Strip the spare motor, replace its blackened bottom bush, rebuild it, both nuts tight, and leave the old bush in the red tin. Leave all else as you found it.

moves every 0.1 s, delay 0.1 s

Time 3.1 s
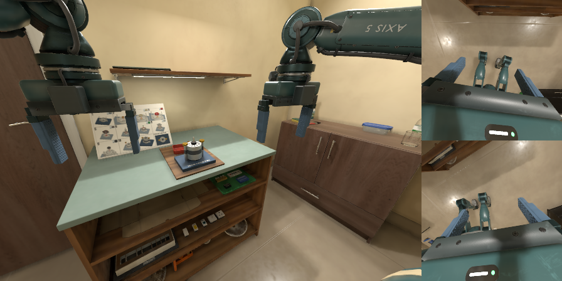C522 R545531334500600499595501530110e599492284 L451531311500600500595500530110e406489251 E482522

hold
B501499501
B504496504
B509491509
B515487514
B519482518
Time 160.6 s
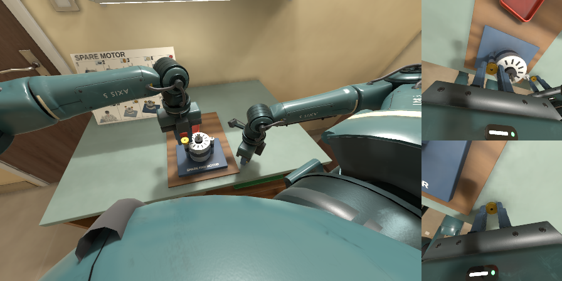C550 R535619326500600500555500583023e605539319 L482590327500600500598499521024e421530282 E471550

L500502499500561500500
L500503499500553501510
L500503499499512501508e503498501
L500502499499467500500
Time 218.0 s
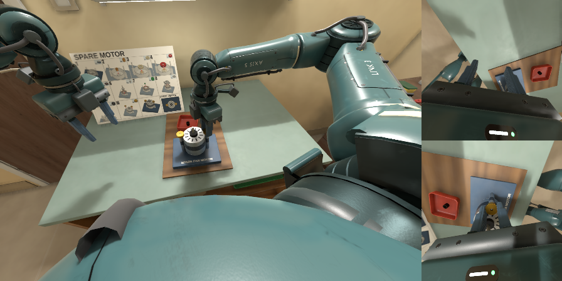C550 R498591338501600500541500409023e572525339 L430570320500600500544500590059e389521257 E471550

R501501500500562501500
R501501500500562501500e501496499
R501501500500562501500
R501501500500562500500
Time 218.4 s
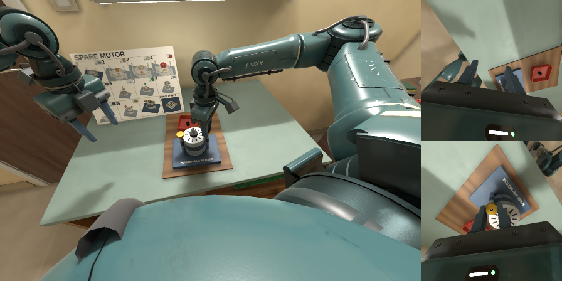C550 R498591338500600500454500411023e572525339 L430570320500600500544500590059e389521257 E471550

R501501500500562501500
R501501500500562501500e501496499
R500501500500562501500
R500501500500562501500
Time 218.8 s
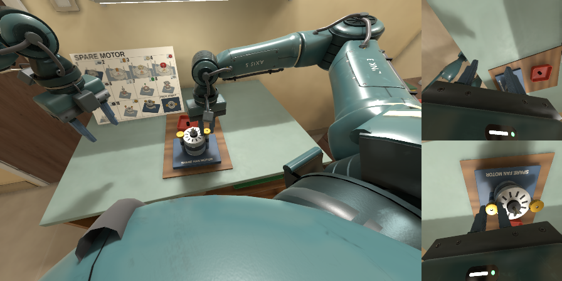C550 R498591338500600500402500480023e572524339 L430570320500600500544500590059e389521257 E471550

R500501500500562501500
R500501500500562501500e500496499
R500501500501562501500
R500501500501554501510
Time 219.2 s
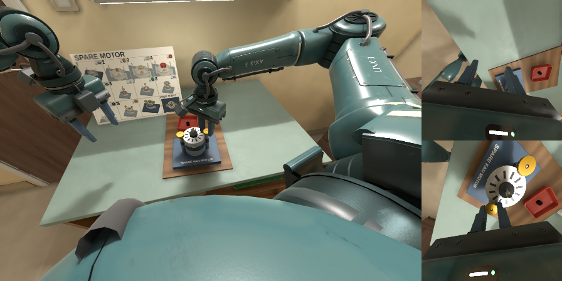C550 R498591338500600499423501564023e572522339 L430570320500600500544500590059e389521257 E471550

R500501500500513501509
R500501500500467500500
R500500500500443500500e501501500
R500499500500438500500
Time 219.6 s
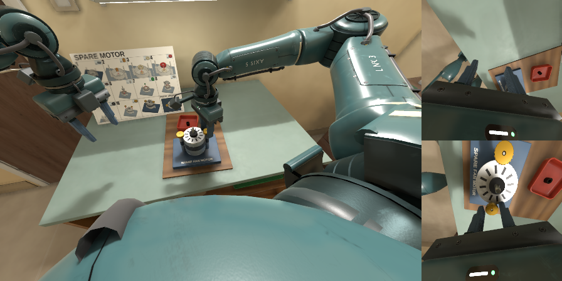C550 R498591338500600499439500579032e572523338 L430570320500600500544500590059e389521257 E471550

R500499500500438500500
R500500500500438499500
R500500500500438499500e499500500
R500500500500438499500
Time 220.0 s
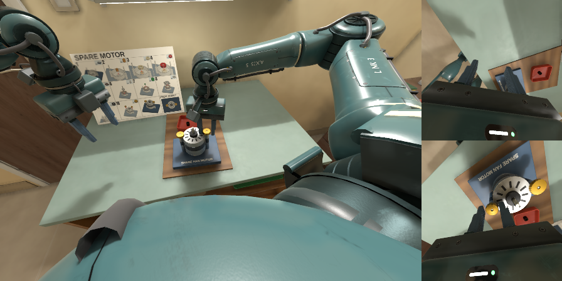C550 R498591338500600499400500502032e572524339 L430570320500600500544500590059e389521257 E471550

R500500500500438500500
R500500500500438500500
R500500500500438500500e501500500
R500500500500438499500
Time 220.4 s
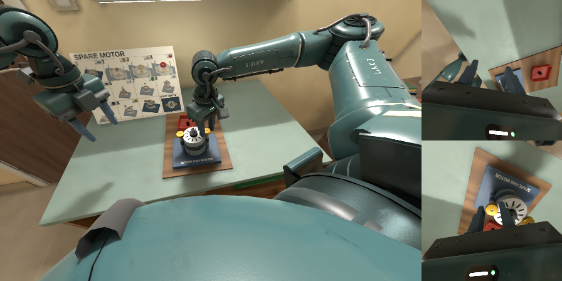C550 R498591338500600500428500431032e572524339 L430570320500600500544500590059e389520257 E471550

R500500500500438499500
R500501500500438499500
R500500500500438499500
R500500500500438499500e500500500
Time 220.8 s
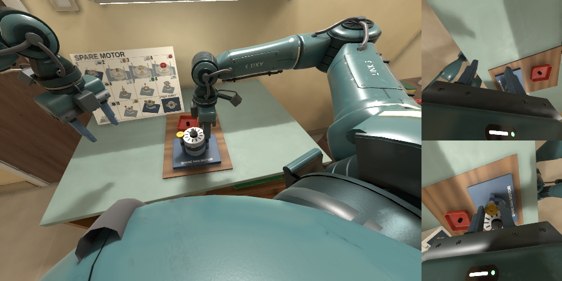C550 R498591338500600500509500400032e572526339 L430570320500600500544500590059e389521257 E471550

R500500500500439499500
R500500500500438499500
R500500500499438499500
R500500500499438499500e500500500
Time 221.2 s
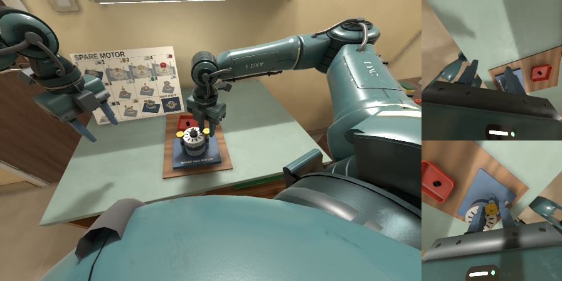C550 R498591338500600501583500444032e572526339 L430570320500600500544500590059e389521257 E471550

R499500500500438499500
R500500500500438500500
R500500500500439499500
R500500500500439499500e500500500
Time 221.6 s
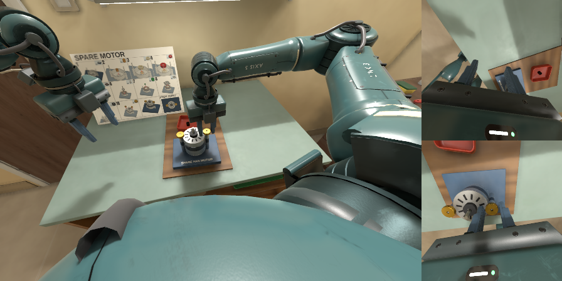C550 R498591338500600501595500530032e573527339 L430570320500600500544500590059e389521257 E471550

R500500500500438499500
R500500500500442499500
R500500500500462499500
hold
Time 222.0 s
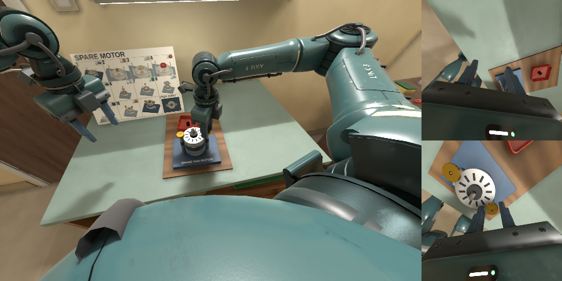C550 R498591338500600500529500596032e573528339 L430570320500600500544500590059e389521257 E471550

hold
hold
R500500500500525501485e500496499
R500500500500549501500
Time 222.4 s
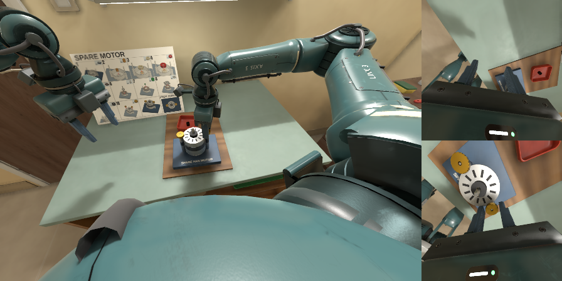C550 R498591338500600500516500599032e573528339 L430570320500600500544500590059e389521257 E471550

R500500500500561501500
R500500500500562501500
R500500500500562501500e500497500
R500500500500562501492
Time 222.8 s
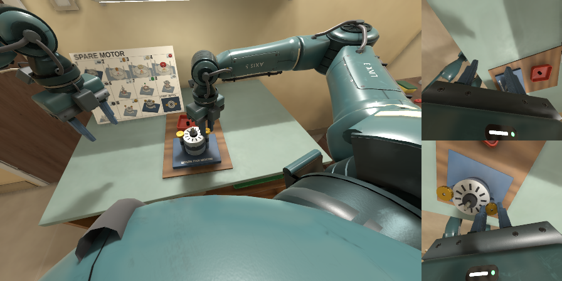C550 R498591338500600501574500567023e573527339 L430569320500600500544500590059e389520257 E471550

R500500500500562501500
R500500500500562502500e502497499
R500500500501562502500
R500500500501562501500
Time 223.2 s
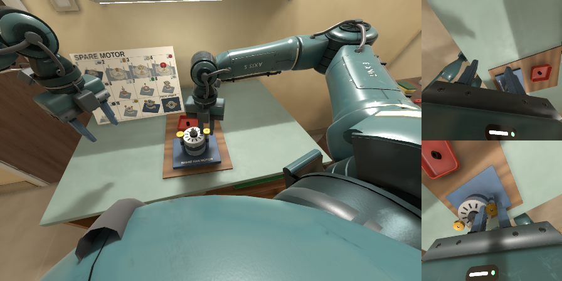C550 R498591338501600500596499474023e572526339 L430570320500600500544500590059e389521257 E471550

R500500500501562501500
R501500500501562501500e501497499
R501500500501562501500
R501500500501562501500
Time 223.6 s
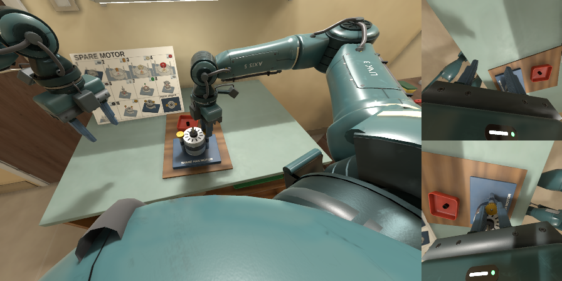C550 R498591338501600500540499409023e572525339 L430570320500600500544500590059e389521257 E471550

R500500500501562501500
R500500500501562501500e500497500
R501500500501561501500
R501501500501562501500
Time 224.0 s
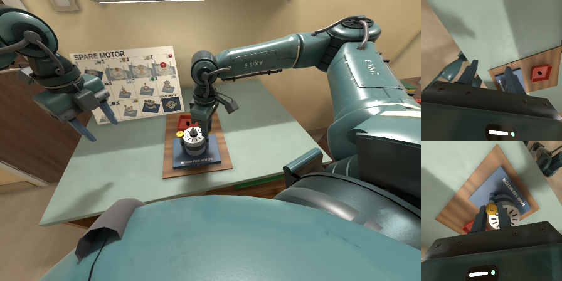C550 R498591338500600499454500411023e572525339 L430570320500600500544500590059e389521257 E471550

R501501500501562501500e500497499
R500501500500562501500
R500501500500562501500
R500501500500562501500e500498500
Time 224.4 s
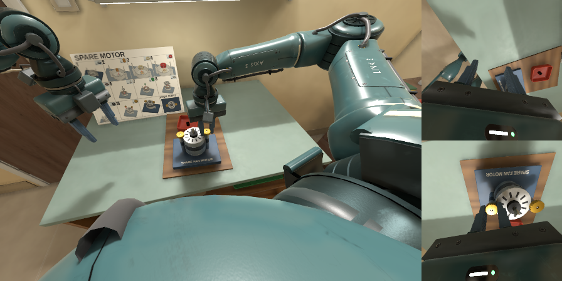C550 R498591338500600500402500480023e572524339 L430570320500600500544500590059e389521257 E471550

R500501500500561501500
R500501500500562501500e501496499
R500501500501562501500
R500501500501554501510
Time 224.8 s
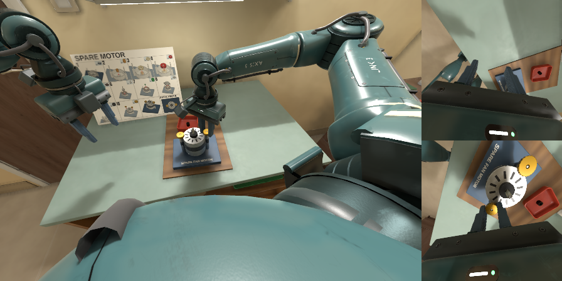C550 R498592338500600499423501564023e572523339 L430570320500600500544500590059e389521257 E471550

R500501500501512501509
R500500500500467501500e502499499
R500499500500443500500
R500499500500439499500
